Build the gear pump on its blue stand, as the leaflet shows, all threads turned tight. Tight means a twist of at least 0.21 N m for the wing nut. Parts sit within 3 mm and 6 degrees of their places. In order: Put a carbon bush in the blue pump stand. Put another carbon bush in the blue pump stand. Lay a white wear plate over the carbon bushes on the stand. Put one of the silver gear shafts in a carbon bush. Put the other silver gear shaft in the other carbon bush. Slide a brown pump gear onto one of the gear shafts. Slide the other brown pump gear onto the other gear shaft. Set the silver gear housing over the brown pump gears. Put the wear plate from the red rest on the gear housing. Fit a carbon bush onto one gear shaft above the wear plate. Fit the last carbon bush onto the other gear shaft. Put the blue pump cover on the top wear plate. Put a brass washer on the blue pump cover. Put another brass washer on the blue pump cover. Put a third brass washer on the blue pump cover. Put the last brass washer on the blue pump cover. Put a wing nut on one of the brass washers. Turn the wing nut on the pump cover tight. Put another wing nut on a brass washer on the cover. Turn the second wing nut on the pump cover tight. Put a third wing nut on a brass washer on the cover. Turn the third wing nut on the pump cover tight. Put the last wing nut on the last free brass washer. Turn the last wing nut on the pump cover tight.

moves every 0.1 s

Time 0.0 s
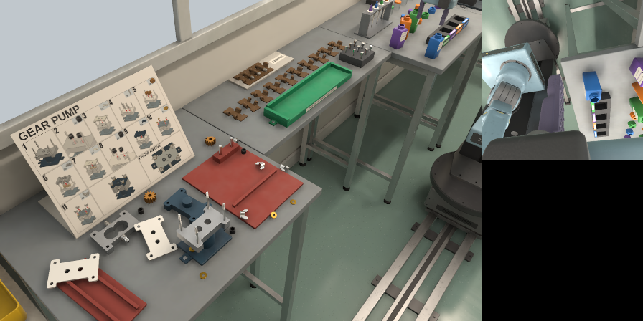C543 R676664601501600500425501566072e755634601

hold
B501500499
B505500498
B509500496
B514500493
B519500491
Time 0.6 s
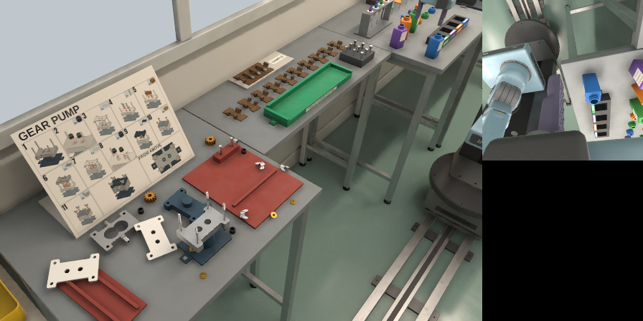C543 R674664600501600500426501567072e753634599

B524500489
B529501487
B533501485
B537501483
B540502481
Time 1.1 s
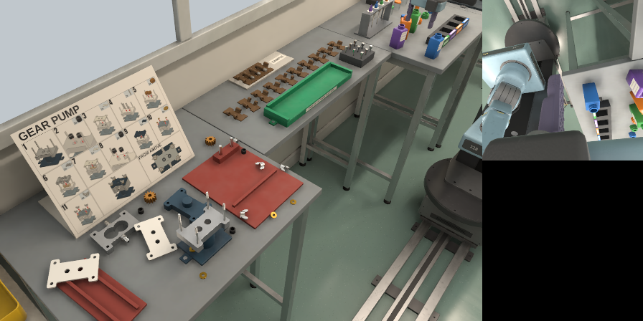C543 R662664594501600500430501571072e741634589

B544503480
B549504478
B553505476
B556506474
B559507473
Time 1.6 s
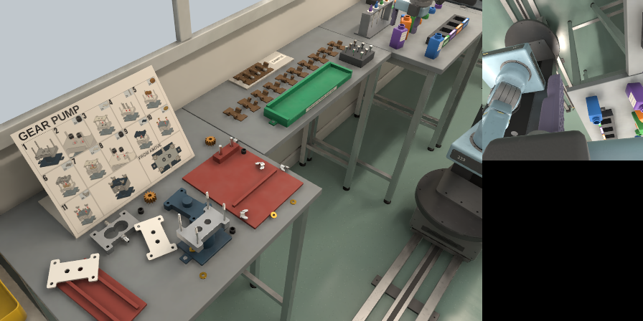C543 R645664584501600500436501577072e723634572

B562509472
B564512471
B566513470
B568514469
B568517469
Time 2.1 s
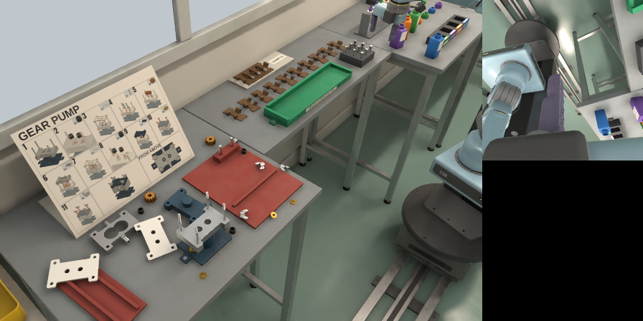C543 R622664570501600500445501584072e698634549

B570519469
B570520468
B570523467
B570525467
B569526468
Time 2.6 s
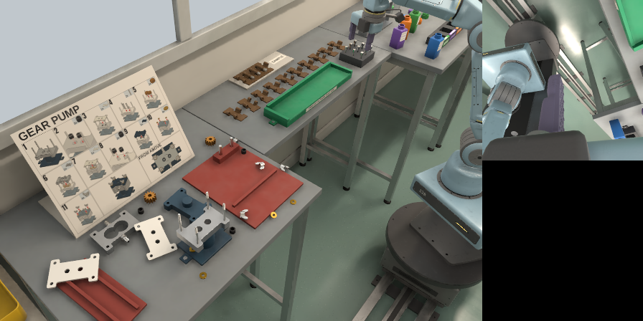C543 R599664554501600500456501590072e672634524

B567527468
B566528468
B565530469
B562531470
B560532470
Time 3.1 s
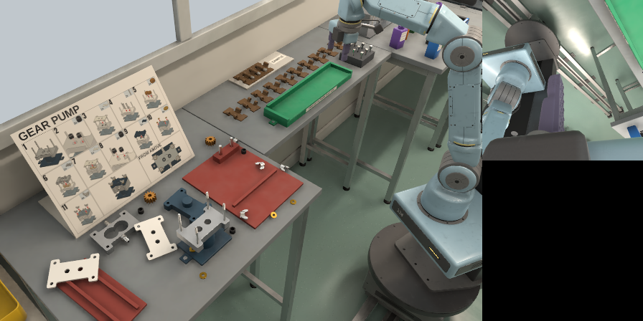C543 R578664538501600500467501594072e647634499

B556531471
B553531472
B550531473
B547530475
B544529476
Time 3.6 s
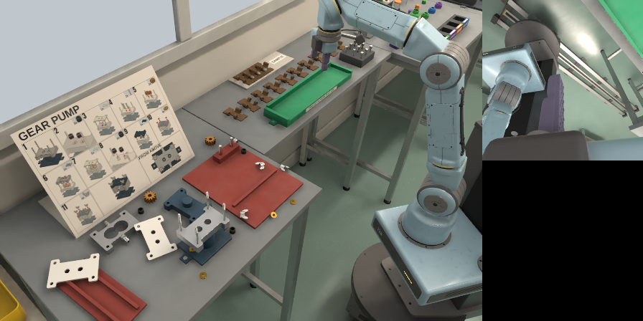C543 R561664524501600500477501597072e626634478

B540529478
B536527480
B533524481
B529522482
B525521485
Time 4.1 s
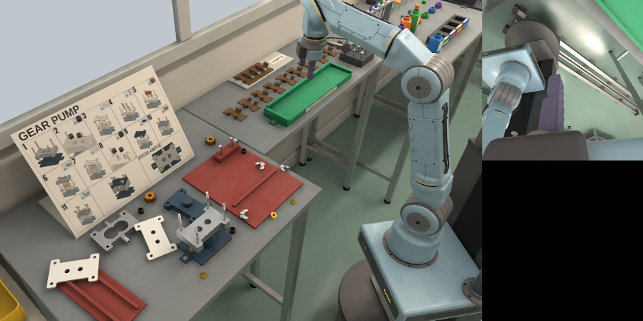C543 R550664514501600499485501599072e611634463

B522518487
B519515489
B514512491
B510509493
B507506496
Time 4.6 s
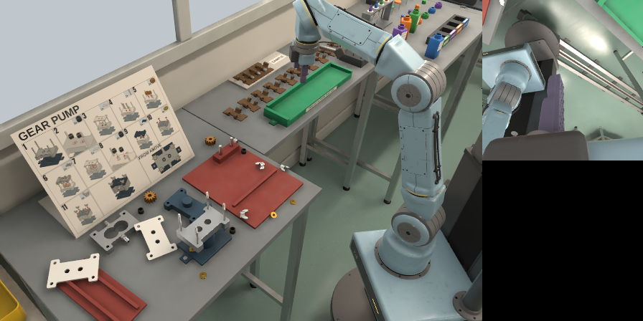C543 R545664508501600499489501599072e604634456

hold
hold
hold
hold
hold
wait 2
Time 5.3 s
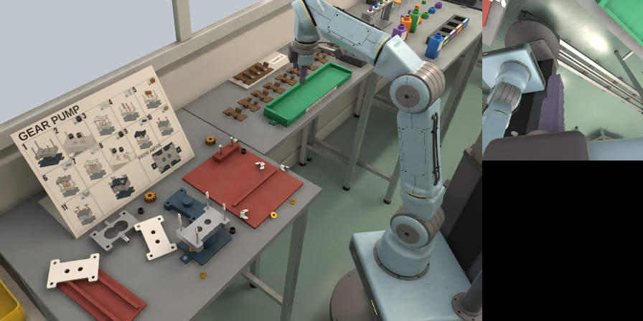C543 R544664508501600499489501599072e603634455

Re501496499
R500501500e502492499
Re502490498
Re502490498
Re502488498
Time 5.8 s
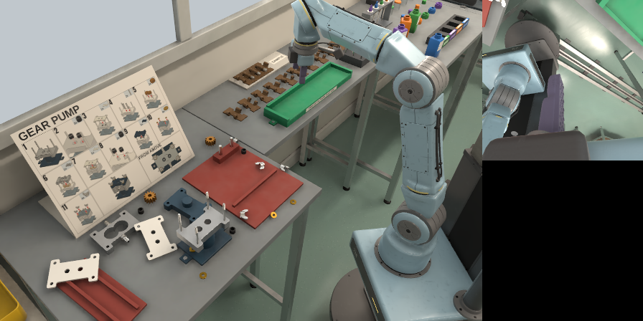C543 R544664508501600499489501599072e604630455

Re502486498
Re502485498
Re502484499
Re502482499
Re501481499
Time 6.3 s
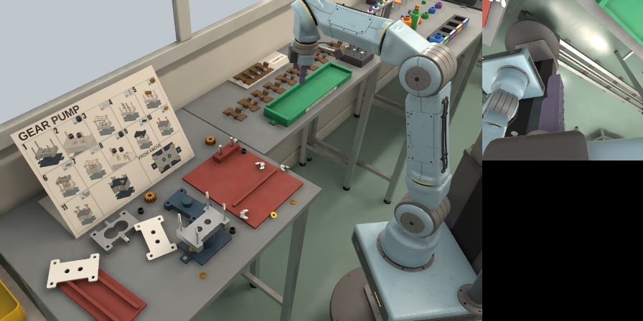C543 R544664508501600499489501599072e605621454

Re501480499
R499501500e500480499
Re500480500
Re500480500
Re500480500
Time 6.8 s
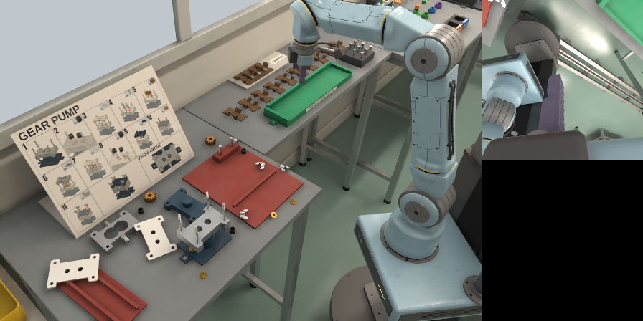C543 R544664508501600499489501599072e605610453

R500500500e499480501
Re499480501
Re498480501
Re498480502
Re498480502
